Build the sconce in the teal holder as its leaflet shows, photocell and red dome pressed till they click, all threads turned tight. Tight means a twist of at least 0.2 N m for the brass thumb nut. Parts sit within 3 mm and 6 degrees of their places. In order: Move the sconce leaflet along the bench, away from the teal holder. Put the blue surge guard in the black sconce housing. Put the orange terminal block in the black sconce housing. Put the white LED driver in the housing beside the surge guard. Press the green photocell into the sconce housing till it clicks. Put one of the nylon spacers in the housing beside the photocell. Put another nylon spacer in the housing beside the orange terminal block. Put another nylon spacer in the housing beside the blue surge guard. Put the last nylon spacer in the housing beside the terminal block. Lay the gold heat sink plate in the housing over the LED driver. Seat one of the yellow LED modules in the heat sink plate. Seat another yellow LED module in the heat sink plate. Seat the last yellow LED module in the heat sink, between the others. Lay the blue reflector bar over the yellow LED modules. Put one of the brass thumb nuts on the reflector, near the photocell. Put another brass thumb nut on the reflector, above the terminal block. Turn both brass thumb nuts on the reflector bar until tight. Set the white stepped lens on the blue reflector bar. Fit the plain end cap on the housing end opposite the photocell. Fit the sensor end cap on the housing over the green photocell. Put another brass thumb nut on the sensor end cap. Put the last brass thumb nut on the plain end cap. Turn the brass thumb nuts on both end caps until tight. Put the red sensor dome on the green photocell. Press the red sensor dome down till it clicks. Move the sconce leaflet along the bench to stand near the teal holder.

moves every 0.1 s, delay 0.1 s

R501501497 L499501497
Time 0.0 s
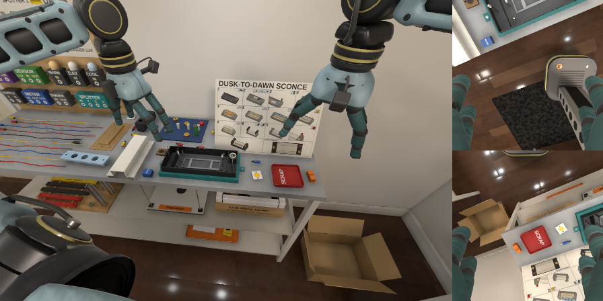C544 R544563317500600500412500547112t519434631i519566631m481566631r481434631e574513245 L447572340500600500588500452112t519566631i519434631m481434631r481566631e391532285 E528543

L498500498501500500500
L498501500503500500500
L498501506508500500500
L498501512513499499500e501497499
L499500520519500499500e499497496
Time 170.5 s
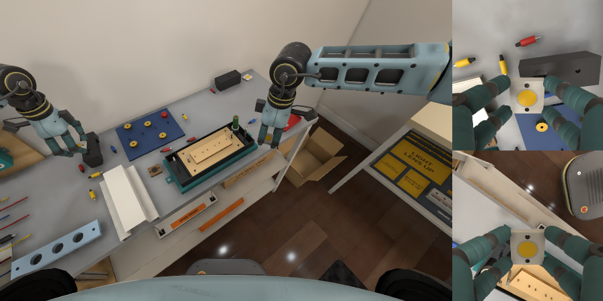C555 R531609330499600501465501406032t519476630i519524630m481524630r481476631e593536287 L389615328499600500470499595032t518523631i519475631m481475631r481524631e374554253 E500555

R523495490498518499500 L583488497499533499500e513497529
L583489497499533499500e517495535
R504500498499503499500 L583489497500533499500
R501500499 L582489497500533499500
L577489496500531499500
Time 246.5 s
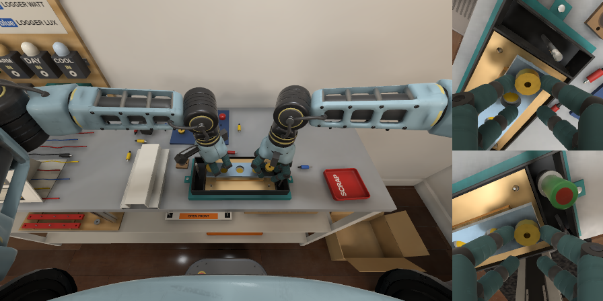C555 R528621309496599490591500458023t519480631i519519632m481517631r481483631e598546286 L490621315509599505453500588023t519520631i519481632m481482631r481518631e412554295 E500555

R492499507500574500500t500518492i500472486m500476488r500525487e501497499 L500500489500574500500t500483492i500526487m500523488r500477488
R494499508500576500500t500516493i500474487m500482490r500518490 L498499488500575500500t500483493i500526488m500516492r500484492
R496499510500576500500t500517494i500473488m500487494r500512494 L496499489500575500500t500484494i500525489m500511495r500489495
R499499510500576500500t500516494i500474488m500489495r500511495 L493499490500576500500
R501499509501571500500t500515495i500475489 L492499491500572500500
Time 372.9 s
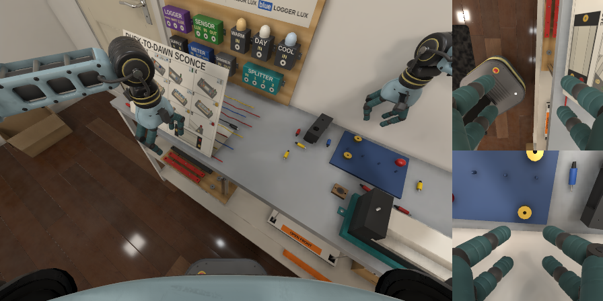C555 R620612354504600508416499554032t519475631i519524631m481524631r481476630e610544274 L455605326501600500558499582066t519541631i519459631m481459631r481541631e392546282 E500555

R503537501
R501523499
hold
hold
hold
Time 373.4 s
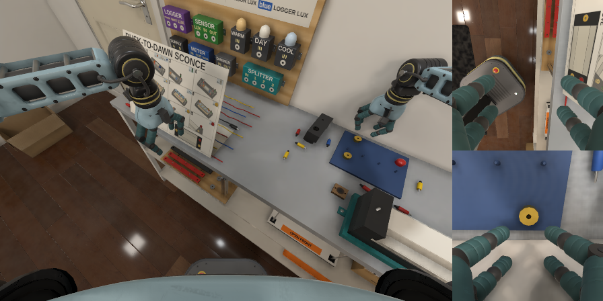C555 R622626356506600508418500558035t519474631i519525631m481526631r481475631e607551278 L455605326501600500558499582066t519541631i519459631m481459631r481541631e392546282 E500555

hold
R498507499501500500500
R498514499
R498520498501501500500
R499521498
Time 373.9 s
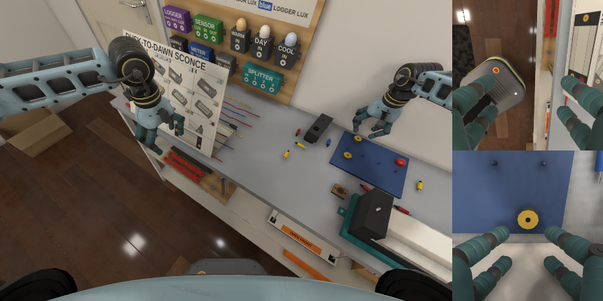C555 R622629356506599509418500558035t519474631i519525631m481526631r481475631e607552278 L455605326501600500558499582066t519541631i519459631m481459631r481541631e392547282 E500555

R499519498
R499516499
R499510499
hold
hold
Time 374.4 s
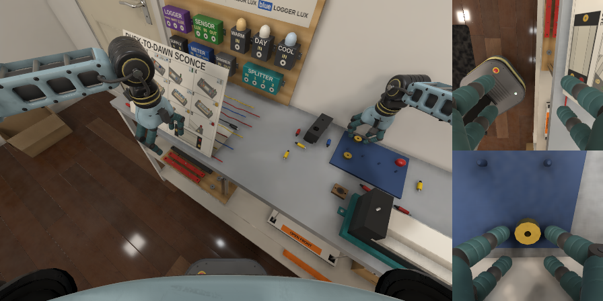C555 R622637356506599509419500558035t519474631i519525631m481526631r481475631e606555279 L455605326501600500558499582066t519541631i519459631m481459631r481541631e392546282 E500555

hold
Rt500512500i500489500m500489500r500511500
R499500498
R499500498t500504500i500498500m500498500r500502499
Rt500504498i500494498m500495499r500506498
Rt500507496i500487495m500490496r500511495
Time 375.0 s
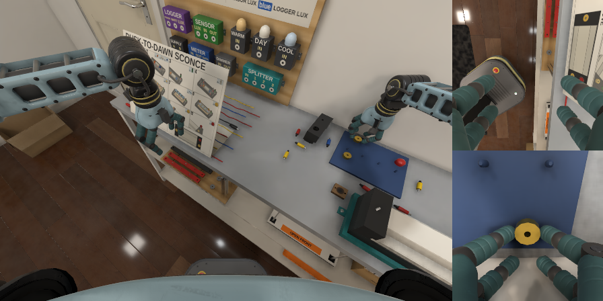C555 R622636356506599509419500558023t519481632i519520632m481518631r481483631e606556280 L455605327501600500558499582066t519541631i519459631m481459631r481541631e393547282 E500555

Rt500510496i500483493m500486494r500516494
Ri500484494r500511496
Rt500510497i500483494m500494498r500507498
hold
hold
